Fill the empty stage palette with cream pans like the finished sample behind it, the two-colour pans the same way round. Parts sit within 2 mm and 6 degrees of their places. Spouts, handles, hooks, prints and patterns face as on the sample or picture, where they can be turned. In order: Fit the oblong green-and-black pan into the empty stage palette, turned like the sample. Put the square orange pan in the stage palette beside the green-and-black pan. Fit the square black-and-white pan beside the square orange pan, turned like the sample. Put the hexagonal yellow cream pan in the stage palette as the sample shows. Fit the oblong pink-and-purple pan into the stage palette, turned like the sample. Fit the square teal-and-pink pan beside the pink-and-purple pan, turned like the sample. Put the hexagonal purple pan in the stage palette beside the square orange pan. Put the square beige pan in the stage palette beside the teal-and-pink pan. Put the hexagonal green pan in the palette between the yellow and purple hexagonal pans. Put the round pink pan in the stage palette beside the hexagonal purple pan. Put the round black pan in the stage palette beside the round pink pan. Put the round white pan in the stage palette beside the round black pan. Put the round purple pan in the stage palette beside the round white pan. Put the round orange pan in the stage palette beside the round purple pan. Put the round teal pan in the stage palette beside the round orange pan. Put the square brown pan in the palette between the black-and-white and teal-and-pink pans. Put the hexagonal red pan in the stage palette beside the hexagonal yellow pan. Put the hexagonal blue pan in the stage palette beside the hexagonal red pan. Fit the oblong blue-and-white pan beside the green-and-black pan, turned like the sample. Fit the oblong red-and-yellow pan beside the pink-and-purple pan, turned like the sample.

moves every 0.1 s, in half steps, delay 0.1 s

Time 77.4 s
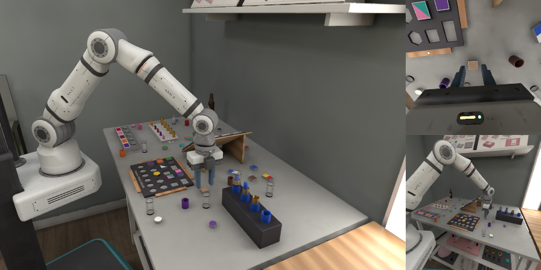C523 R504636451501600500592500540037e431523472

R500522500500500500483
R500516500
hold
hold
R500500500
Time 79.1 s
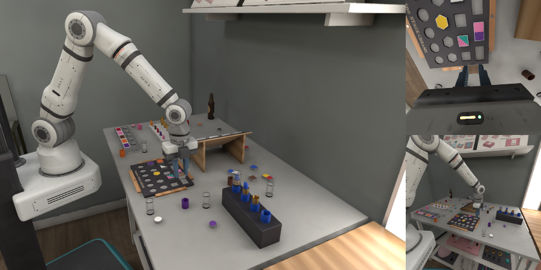C523 R480630460501600500591499542023e413509478

R483530506
R496522501
R500510500
hold
R500500500
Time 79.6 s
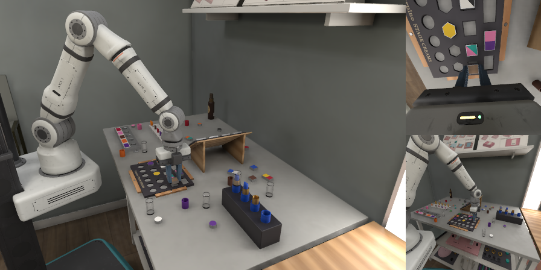C523 R477636461500600499591500542023e415510477

hold
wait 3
R500504500
R500508498
R500510498
R500510500
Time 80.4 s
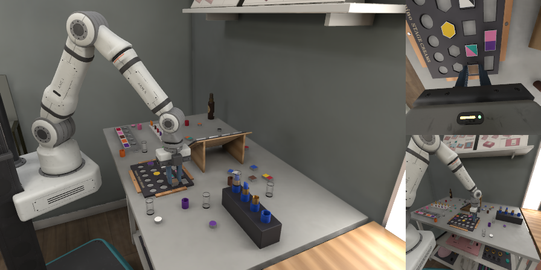C523 R477637461500600499591500542023e415511477

R500508500
R500508500
hold
hold
R500502500500500500510
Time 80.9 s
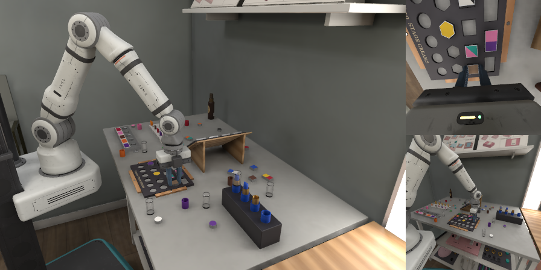C523 R477639461500600500591500542023e417511477

R500502500500500500506
hold
hold
R500498500
hold
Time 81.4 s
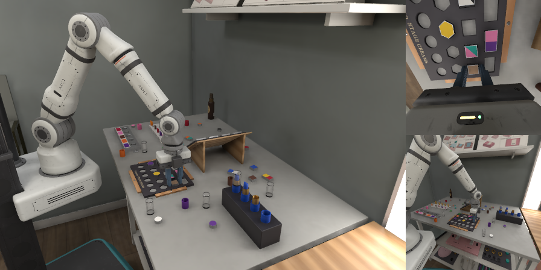C523 R477639461500600500591500542029e417511477

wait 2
R498484502
R497468508500502500508
R493456525500508500500
R490456547500514500500
R484460573500520500500
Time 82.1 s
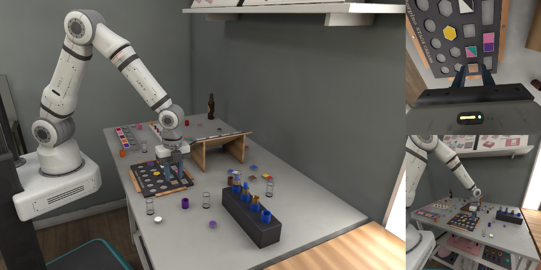C523 R476632464501600500592500539037e410508480

R480466592500524500500
R476474602500528500500
R474480605502530500500
R474486605502530500500
R475490608502530500500
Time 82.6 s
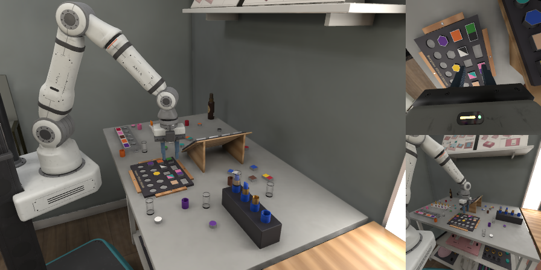C523 R471625489501600500599499516037e401503491

R475496608502530500500
R475502608502530500500
R475508608500530500500
R476512606500530500500
R477518598502528500500
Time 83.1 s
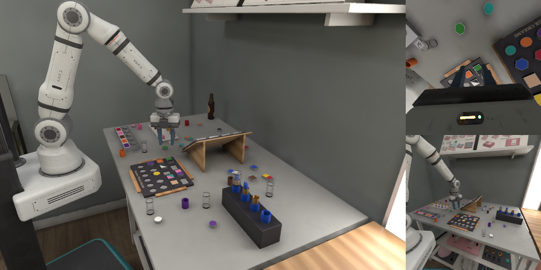C523 R464625518501600499599499488037e399503500

R481524582502524500500
R486532559502516500500
R491536537502510500500
R496532518
R499522506
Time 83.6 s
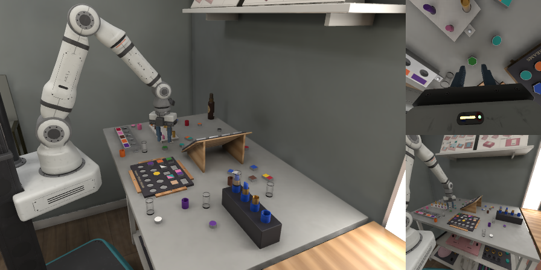C523 R460632534501600500596499472037e403506508

R500512500
R500504498
hold
hold
hold
R500508500
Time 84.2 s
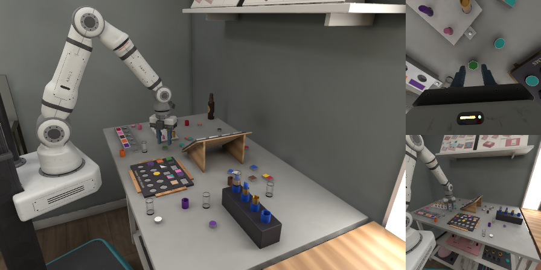C523 R460634535501600500596499472037e404506508

R500518500500502500500
R500524500
R500522500500502500483
R500514500500500500500
R500506500
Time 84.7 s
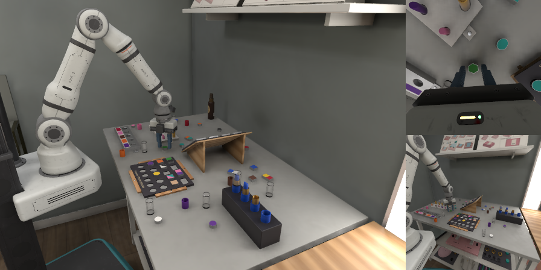C523 R461639535501600500596499471033e407508510

R500502500
hold
hold
R498488498500500500496
R499472492500502500500
R497456475500504500500
